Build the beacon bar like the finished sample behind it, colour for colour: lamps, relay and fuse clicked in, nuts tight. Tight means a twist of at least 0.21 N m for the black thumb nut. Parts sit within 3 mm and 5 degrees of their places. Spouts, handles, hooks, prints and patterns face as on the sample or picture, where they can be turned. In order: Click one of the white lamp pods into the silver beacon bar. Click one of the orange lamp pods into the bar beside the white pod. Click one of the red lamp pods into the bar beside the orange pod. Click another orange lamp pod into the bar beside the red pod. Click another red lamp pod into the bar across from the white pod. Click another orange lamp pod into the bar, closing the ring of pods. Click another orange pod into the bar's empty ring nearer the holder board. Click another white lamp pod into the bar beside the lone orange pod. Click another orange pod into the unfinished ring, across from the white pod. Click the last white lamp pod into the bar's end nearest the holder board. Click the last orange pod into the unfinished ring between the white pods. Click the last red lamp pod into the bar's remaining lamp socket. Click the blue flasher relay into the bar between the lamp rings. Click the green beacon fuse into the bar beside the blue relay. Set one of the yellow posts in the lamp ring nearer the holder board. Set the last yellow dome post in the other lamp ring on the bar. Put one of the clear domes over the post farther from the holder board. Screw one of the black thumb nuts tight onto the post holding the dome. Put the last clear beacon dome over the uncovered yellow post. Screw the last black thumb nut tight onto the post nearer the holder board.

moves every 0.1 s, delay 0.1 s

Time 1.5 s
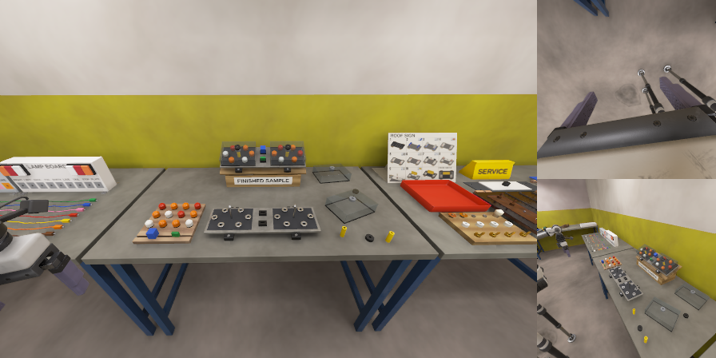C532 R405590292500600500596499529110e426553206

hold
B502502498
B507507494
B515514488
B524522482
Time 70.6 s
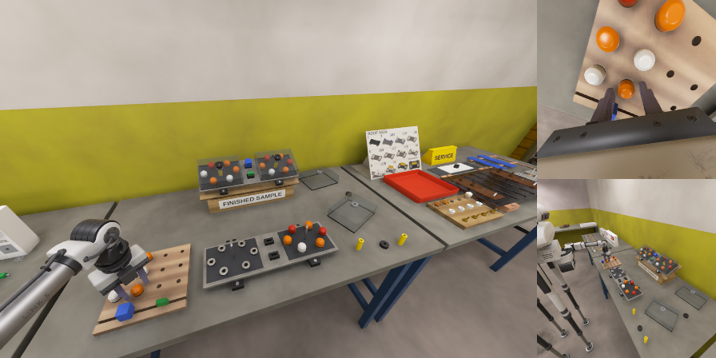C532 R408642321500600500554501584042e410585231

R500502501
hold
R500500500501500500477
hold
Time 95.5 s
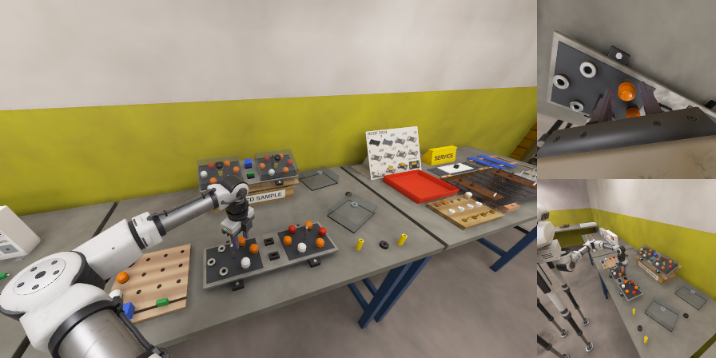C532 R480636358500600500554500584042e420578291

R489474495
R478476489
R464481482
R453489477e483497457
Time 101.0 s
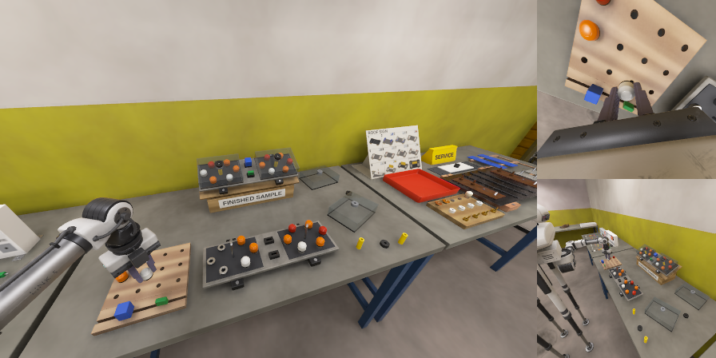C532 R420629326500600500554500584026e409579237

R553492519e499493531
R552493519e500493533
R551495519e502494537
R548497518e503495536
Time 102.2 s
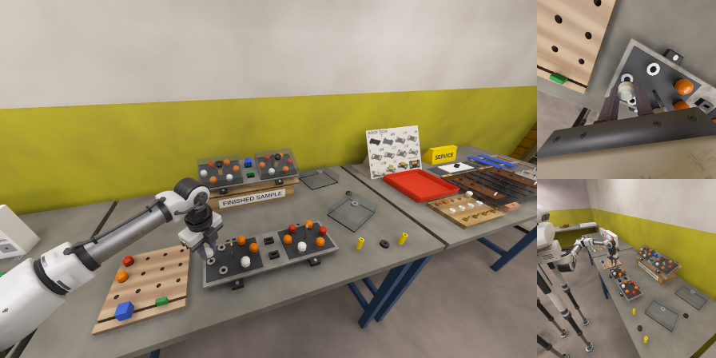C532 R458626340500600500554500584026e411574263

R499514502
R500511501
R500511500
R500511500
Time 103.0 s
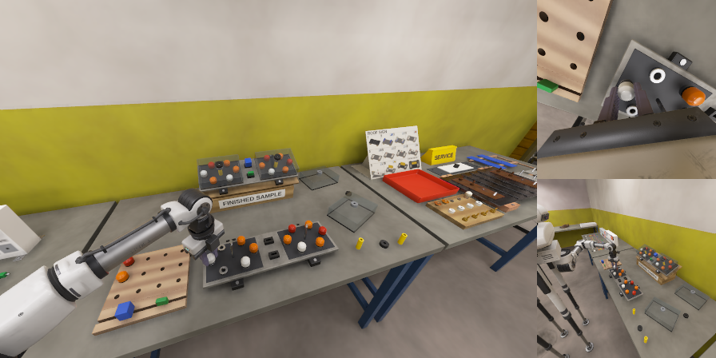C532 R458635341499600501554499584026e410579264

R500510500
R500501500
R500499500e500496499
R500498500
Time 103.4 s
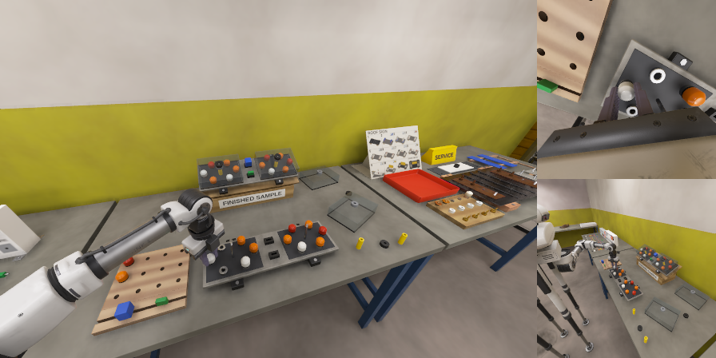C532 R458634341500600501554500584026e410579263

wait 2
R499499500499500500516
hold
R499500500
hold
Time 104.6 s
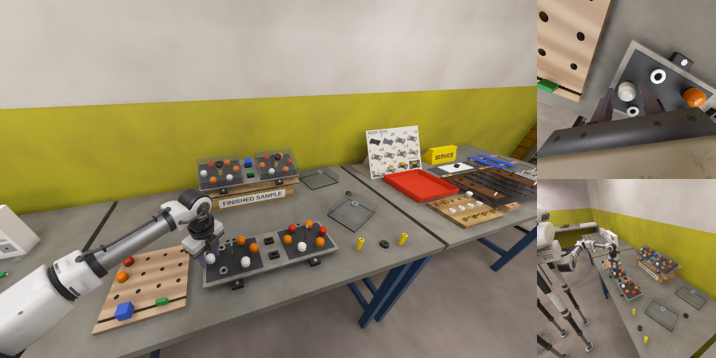C532 R458635341500600500554500584042e410578264

R499480500
R491474498
R480476497
R463482494e498493478
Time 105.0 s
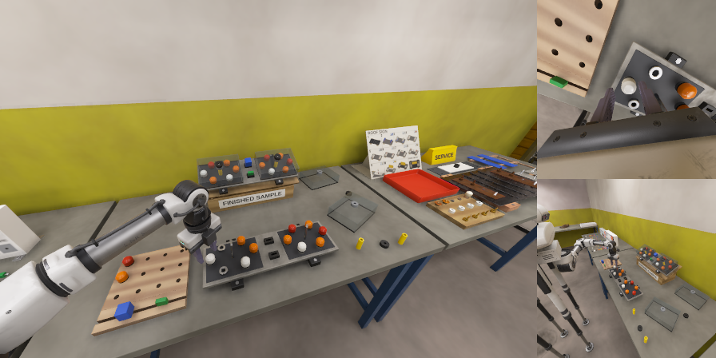C532 R455627340500600500554500584042e410576263

R451489492e497497471
R443496491e497502470
R442501491e498505474
R441505491e499506478
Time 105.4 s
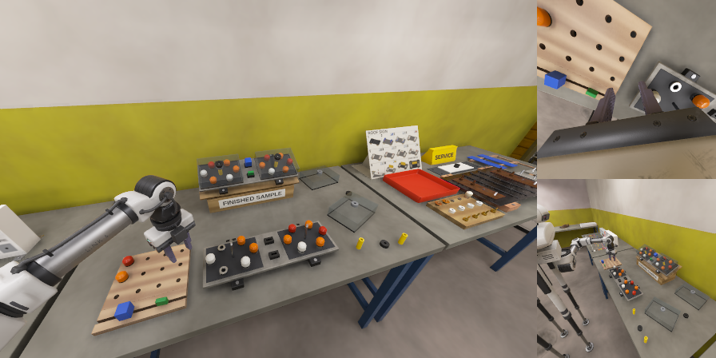C532 R436623337500600500554500584042e409574253

R441507491e499507480
R442507491e499508484
R442508491e500505488
R444510491e500506492
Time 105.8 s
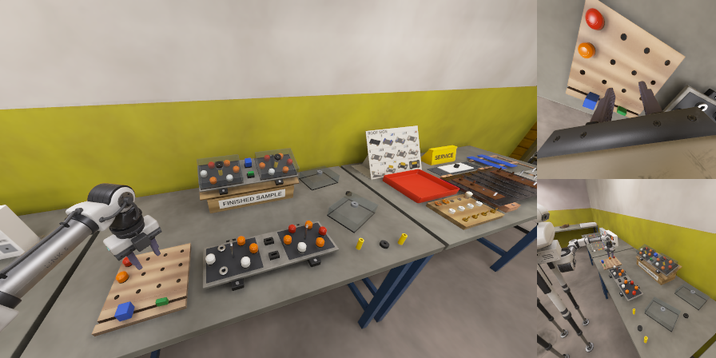C532 R412626334500600500554500584042e409578245

R447511492e500506494
R459510494
R472511496
R486507498
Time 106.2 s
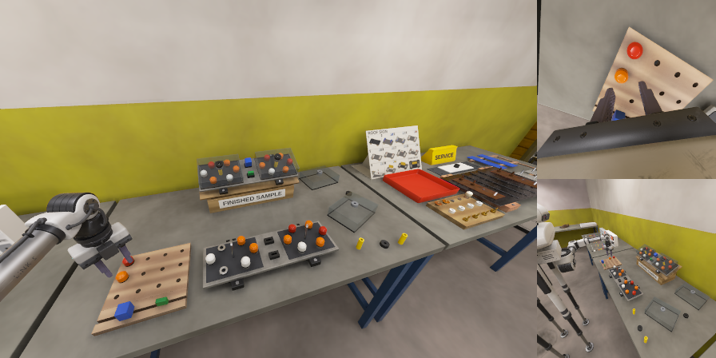C532 R393630331500600500554500584042e409580242

hold
hold
hold
hold
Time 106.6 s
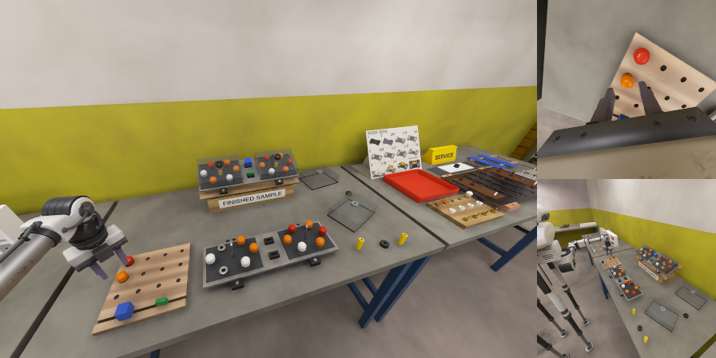C532 R391631331500600500554500584042e409581242

R501508501
R501515501
R501521501
R500521500
R501518500e500508499
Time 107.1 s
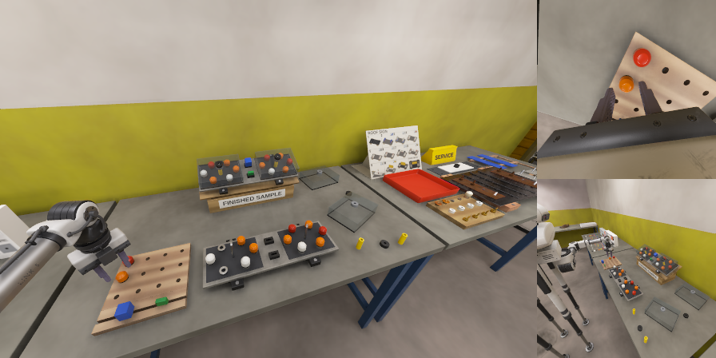C532 R391636331500600500554500584042e409584242

R500513500e500502500
R500507500e499501501
hold
hold
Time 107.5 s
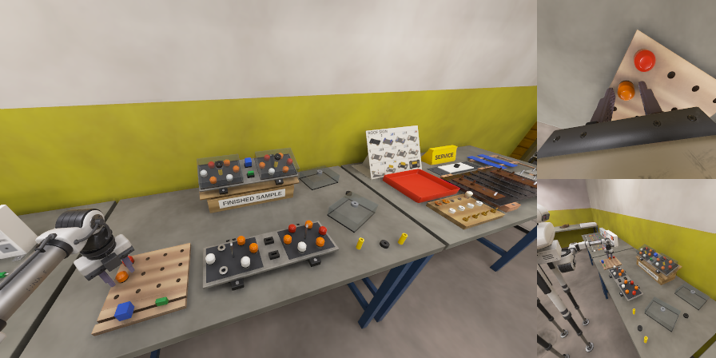C532 R391641331500600500554500584042e409586242

R500500500500500500477
hold
hold
hold
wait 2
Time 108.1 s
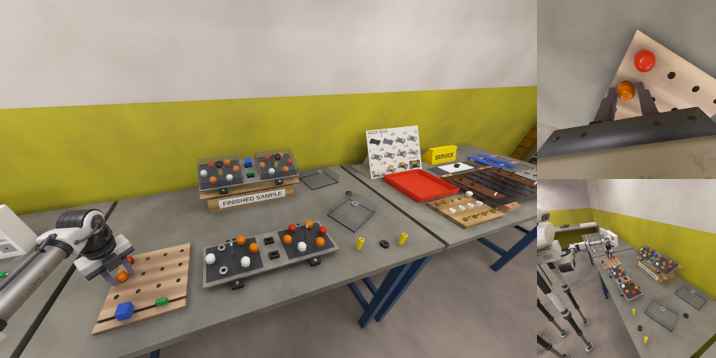C532 R391642331500600500554500584028e409586242

hold
hold
R501492500
R503483500500500500490
R514477501
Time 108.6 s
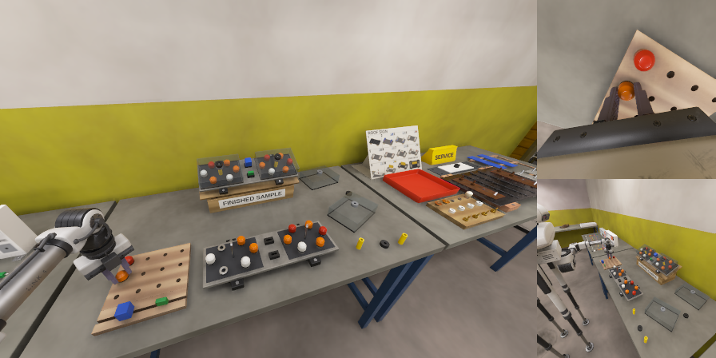C532 R391640331500600500554500584027e409585242

R528478501
R542482501e501488496
R550487501e501489497
R555491501
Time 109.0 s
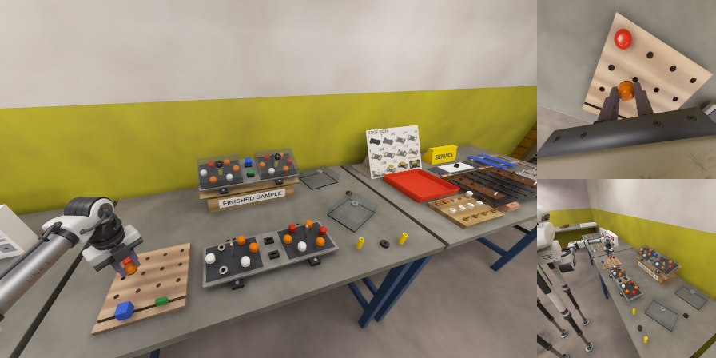C532 R404631331499600500554500584026e409581241

R556492502
R557493502
R556494502e500493513
R557494502e500491516
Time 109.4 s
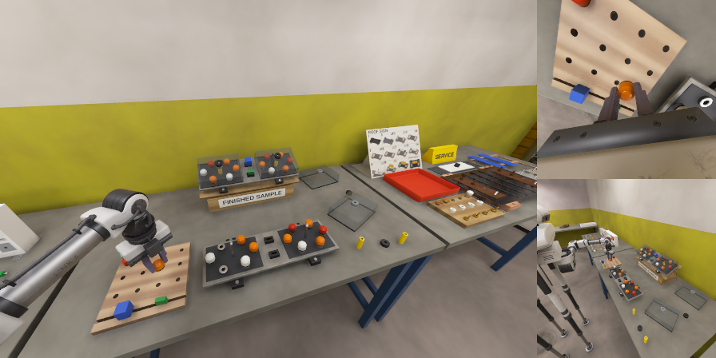C532 R426627332499600500554501584026e409578243

R556494502e500492518
R556494502e500495521
R556495502e501494525
R555496501e503492529
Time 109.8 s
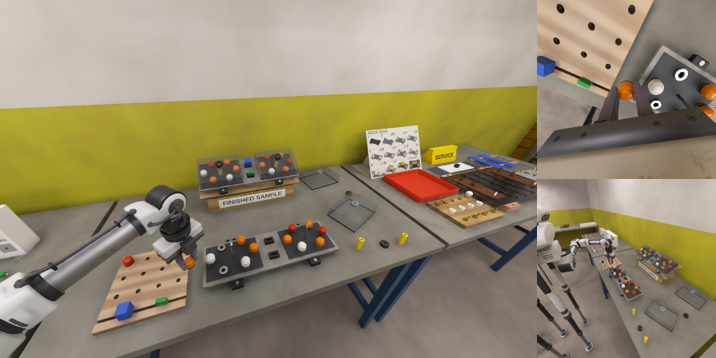C532 R449626332499600500554500584026e409576250

R551498501e504493530
R540501501e503496524
R528503501
R514503501
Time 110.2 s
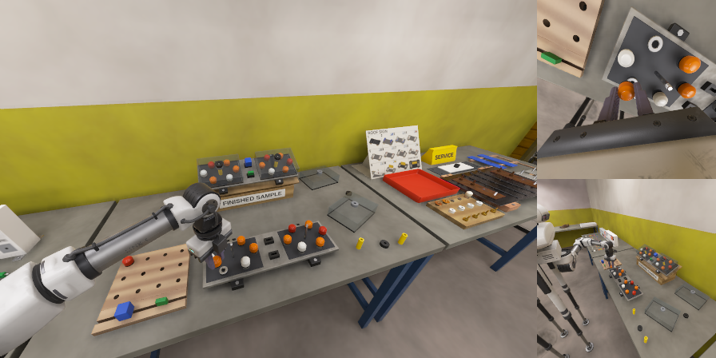C532 R467626332499600500554501584026e410573262

hold
hold
hold
R499507501501500499500
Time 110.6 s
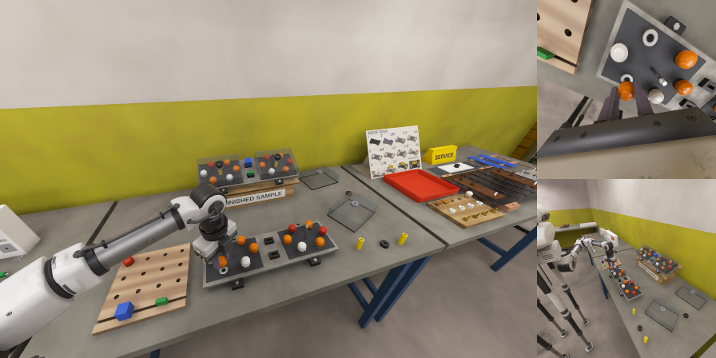C532 R470626333500600499554501584026e411573264

R499514502
R499515501501500499500
R500512500
R500510500
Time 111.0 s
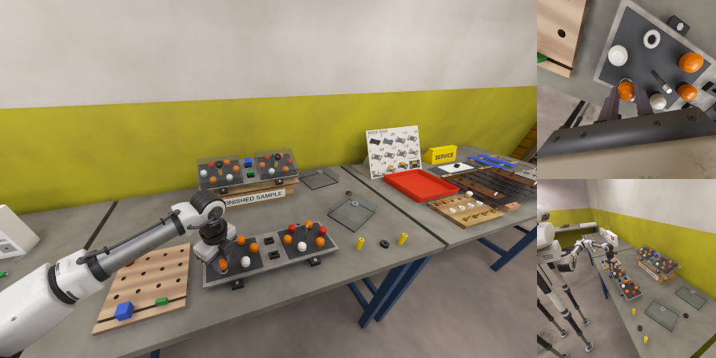C532 R469631333501600501554499584026e411576264

R500511500
R499514500
R499516500
R499518501
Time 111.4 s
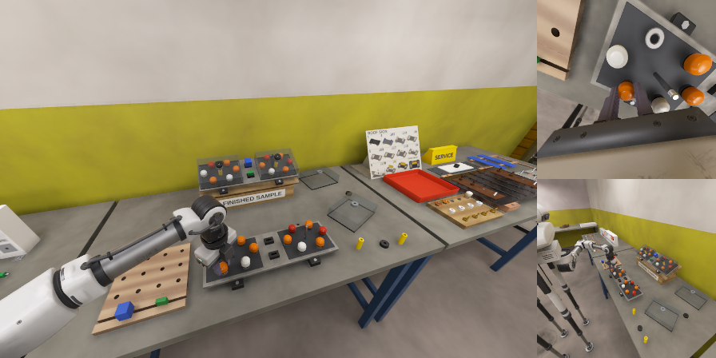C532 R469634333501600501554499584026e410579264

R499520501
R499511501e500501500
R499502500
R499500500
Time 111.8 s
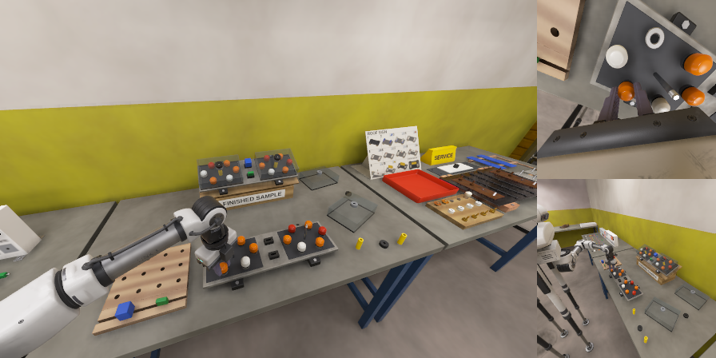C532 R469635333501600501554499584026e410579264

hold
hold
R499499501
R499498501
hold
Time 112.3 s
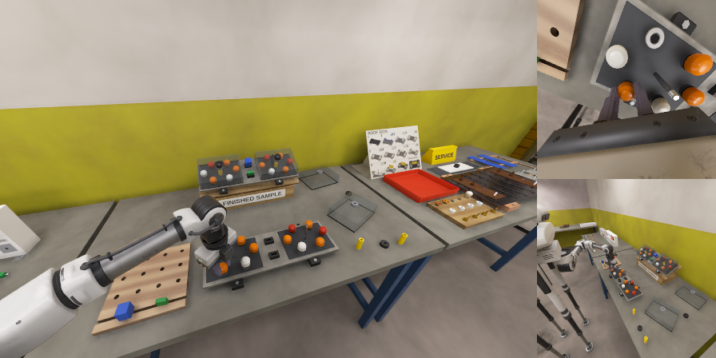C532 R470635333501600501554499584026e410578263

hold
R499499500500500500516
R499500500
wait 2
R500500500
hold
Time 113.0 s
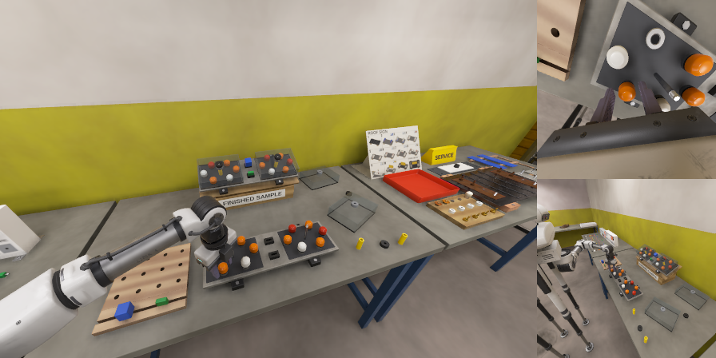C532 R469635333501600501554499584042e410579263

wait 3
R500491500
R499482500
R494476501
R486476501
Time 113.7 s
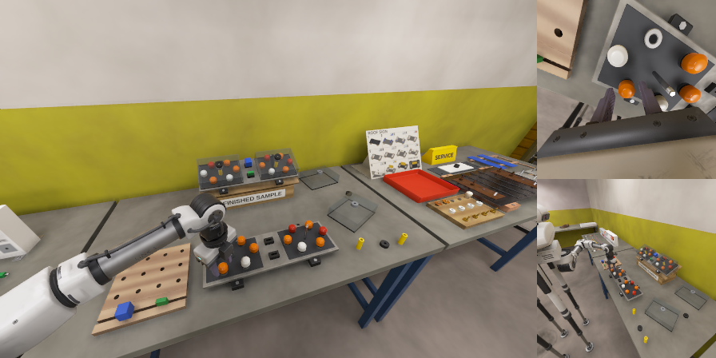C532 R469631333501600501554499584042e410577263

R472484503
R459493505e498499481
R450501507e498502480
R446503507e498503480
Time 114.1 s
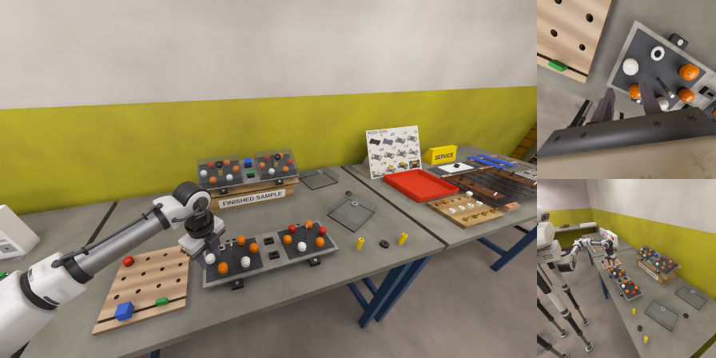C532 R459625334501600501554499584042e410575258

R445503506
R444502506499500501500
R445503507
R445503507e500501496
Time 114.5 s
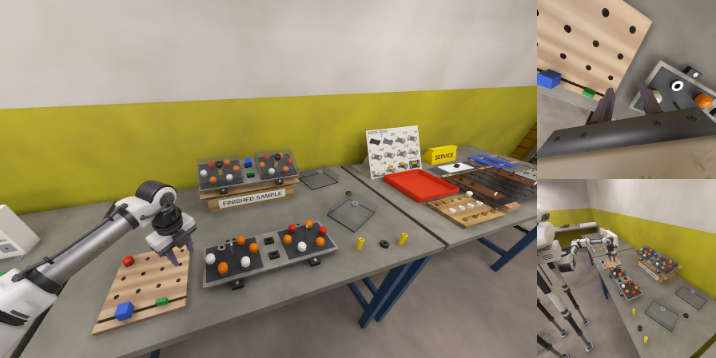C532 R437625337501600501554499584042e409577251

R445503507e500500498
R444503507e500500501
R445504507
R446505507
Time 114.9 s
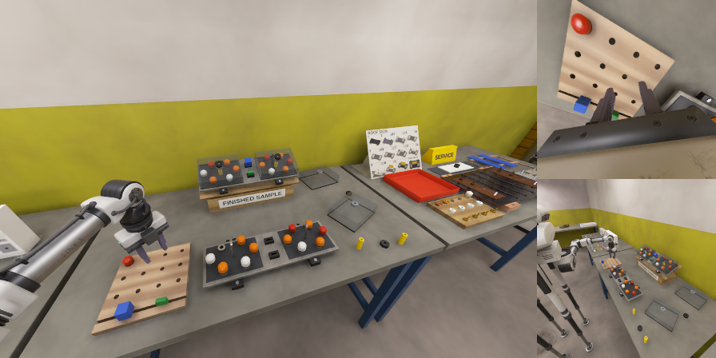C532 R415626340501600500554499584042e409578250

R448506507500500501500
R452507506
R462508505e501500510
R474507504e501499507
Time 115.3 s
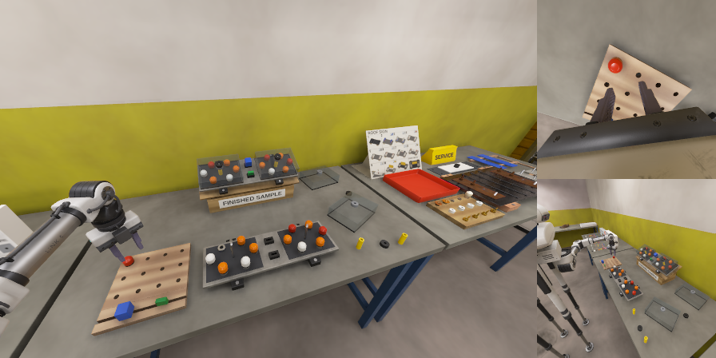C532 R394629343501600500554500584042e409580254

R488504503e500501506
R496502501e500502501
hold
hold
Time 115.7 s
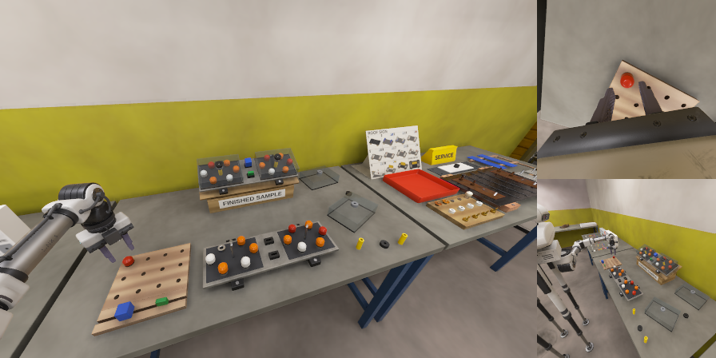C532 R387631344501600500555500584042e409580256

hold
hold
R501508501
R501517502
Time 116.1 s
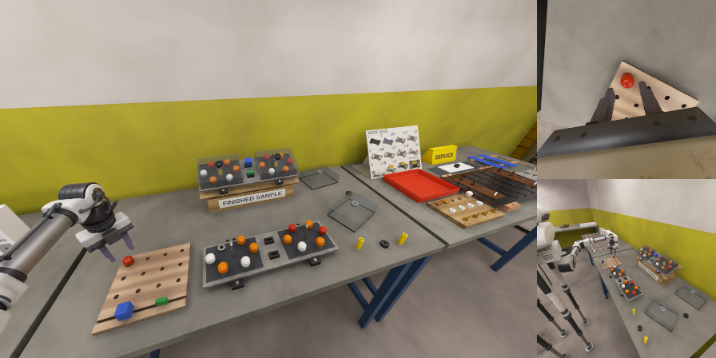C532 R387631344500600500554500584042e409580256

R501522501
R501521501
R501518500
R500513500
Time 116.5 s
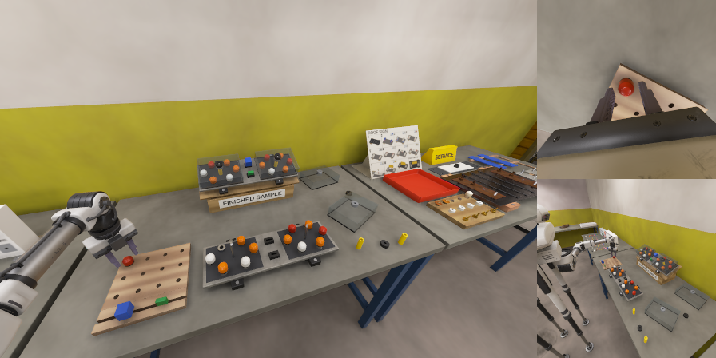C532 R387639344500600500554500584042e409584256

R500507500
hold
R500500500
R500500500500500500477
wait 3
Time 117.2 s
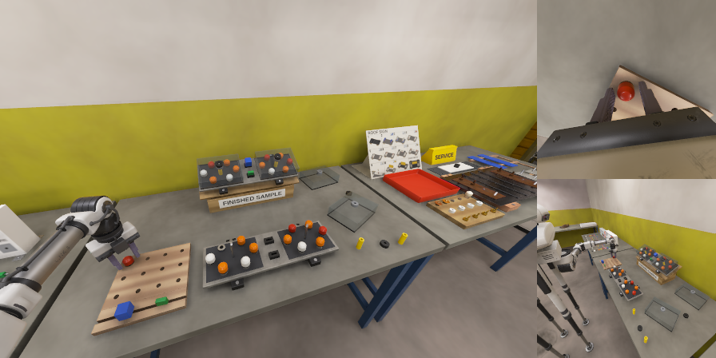C532 R387642344500600500554500584042e409586256

hold
hold
hold
hold
R500492500
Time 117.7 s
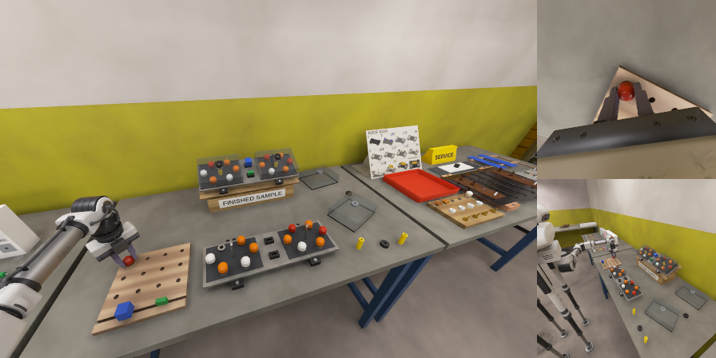C532 R387642344500600500554500584027e409586256

R503483500500500500490e500489500
R514477502e500486500
R527478503e500487499
R540483505e500491499
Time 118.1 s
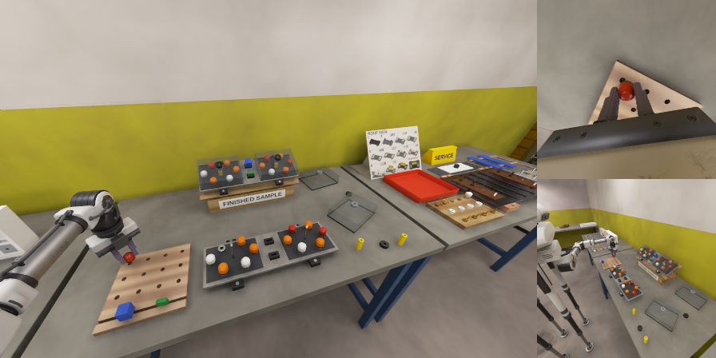C532 R391636345500600500554500584027e409584256

R549486506e501492500
R554490506e501494504
R555493506e501497506
R555492507e501496509
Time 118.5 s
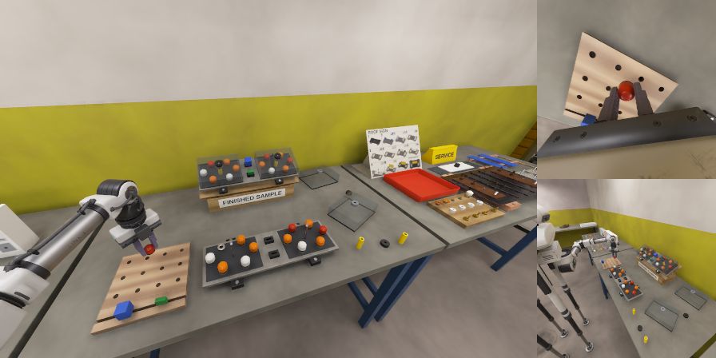C532 R410629347500600500554500584026e409579256

R556494507e502496514
R555493507e503494517
R555493507e504493520
R555493507
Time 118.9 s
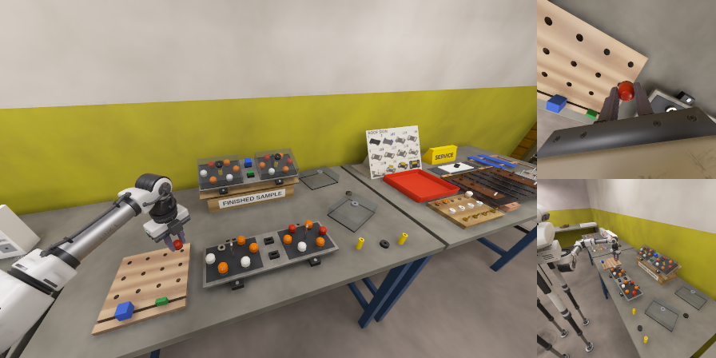C532 R433627349500600500554500584026e410578261

R555493507
R553495507
R549497506e508494526
R538502505
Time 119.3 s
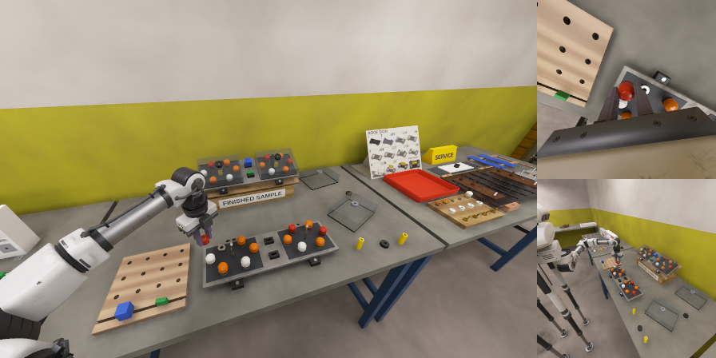C532 R454625352500600500554500584026e412576271

R526505503
R512505501
R504502500
R500500500
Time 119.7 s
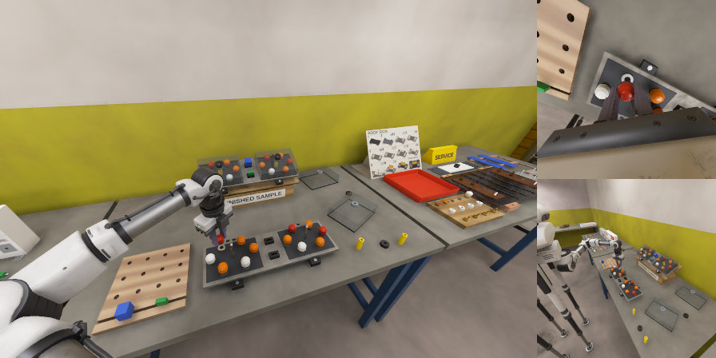C532 R464626353500600500554500584026e414576277

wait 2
R500506501
R500512502
R500515502
R500513501
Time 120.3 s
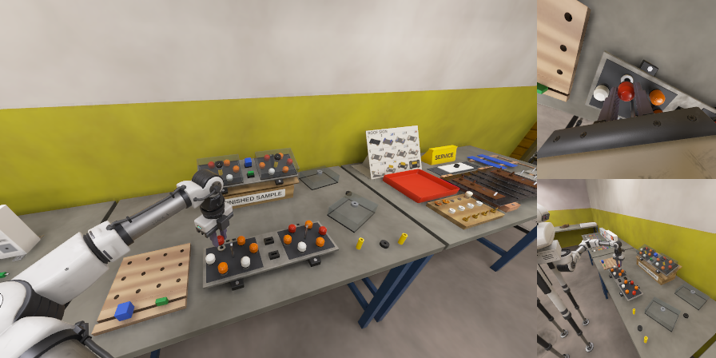C532 R464629353500600499554500584026e414577278

R500510500
R500510500
R500514500
R500516500e500504500
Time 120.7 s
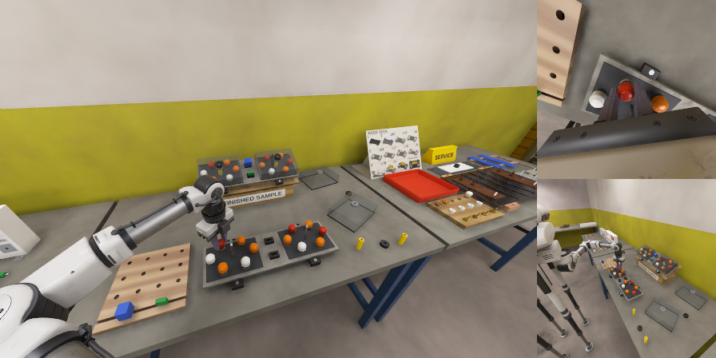C532 R464633354500600500554500584026e414580278

R500516500
R500517500
R500508500500500500500
R500500500
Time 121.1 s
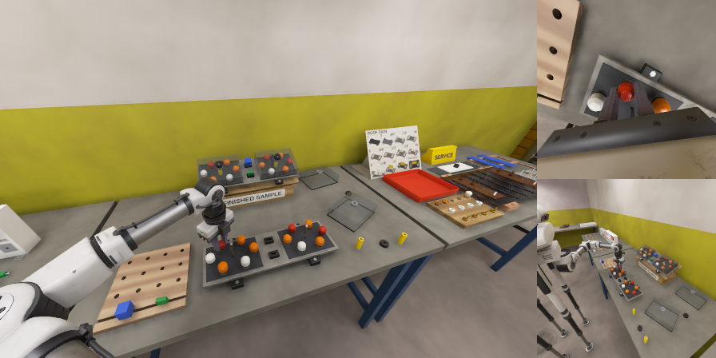C532 R463634354500600500554500584026e414579279

R500498500
R500497500
hold
hold
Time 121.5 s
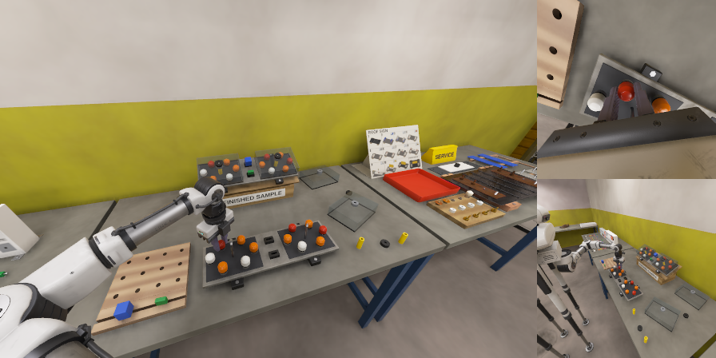C532 R464634353500600500554500584026e414579278

R500499500500500500516
R500500500
hold
hold
hold
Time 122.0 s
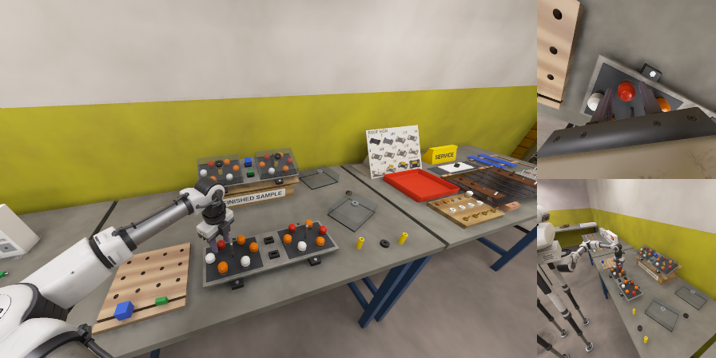C532 R464634353500600500554500584042e414579278

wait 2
R500492500
R499483500e500488499
R496475497500502500500
R490475491500505500500
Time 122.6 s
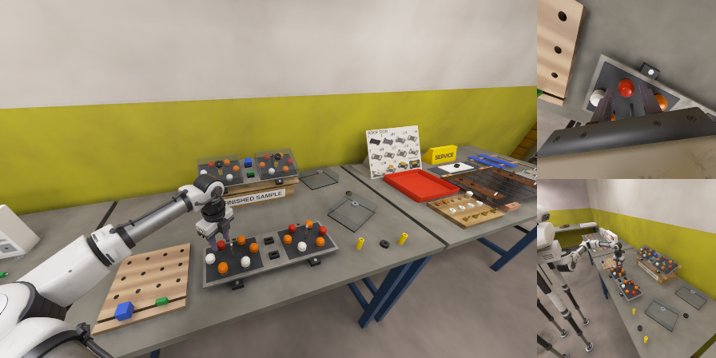C532 R463631353500600500555500584042e414579278

R479484481500509500500
R469493474500513500500
R462500467499515500500e489504454
R459502465499515500500e491506451
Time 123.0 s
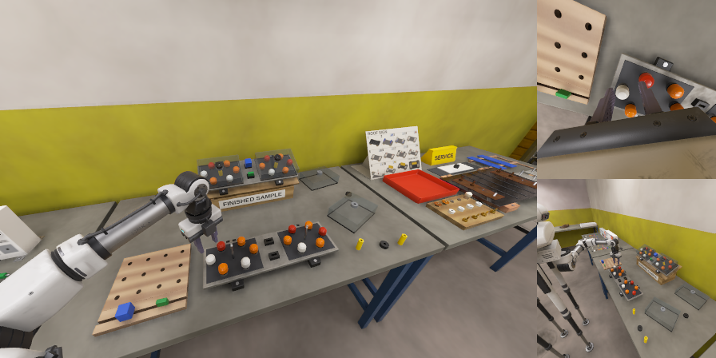C532 R454626345500600500566500575042e411577269

R458502464500515500500e494506449
R458502464500515500500e497508451
R458502464500515500500e500506452
R458503464499515501500
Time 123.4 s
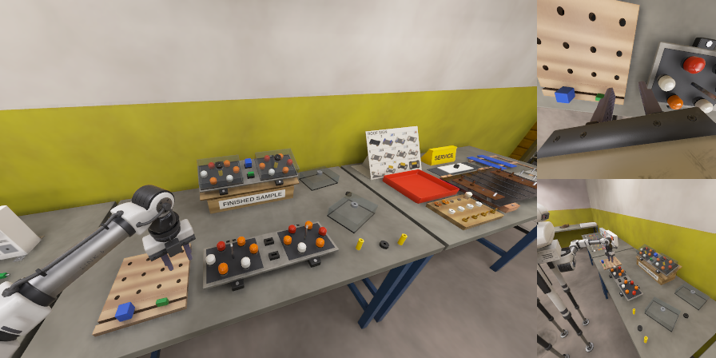C532 R437626331500600500580499560042e409579248

R458504464499515501500
R459504465499515500500
R460505466500515500500
R463506468500514500500e508507465
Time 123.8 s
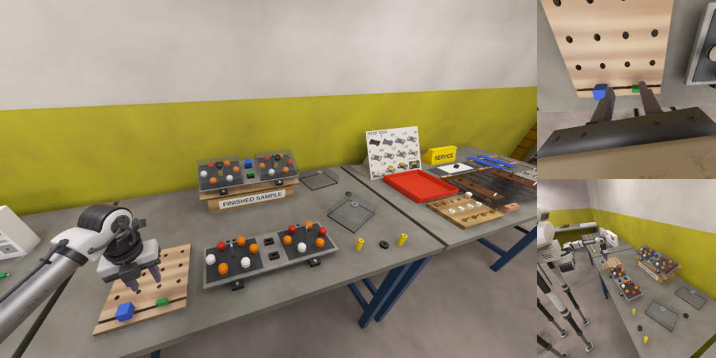C532 R420628317500600500591500542042e410583230

R472508475500511500500e507505474
R481508484499507500500e505504484
R490506492e502503493
hold
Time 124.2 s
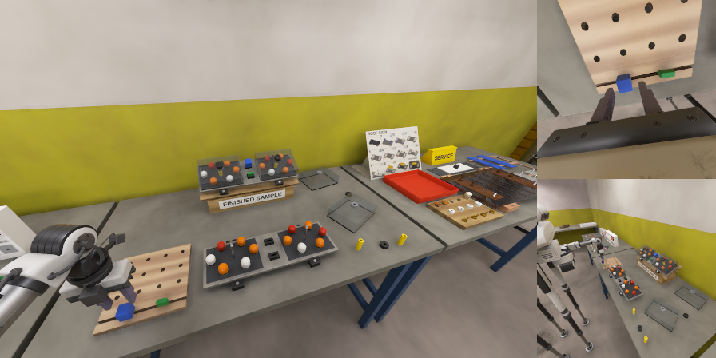C532 R410631308501600500596499529042e413586219

hold
hold
hold
R501510500
R501519499
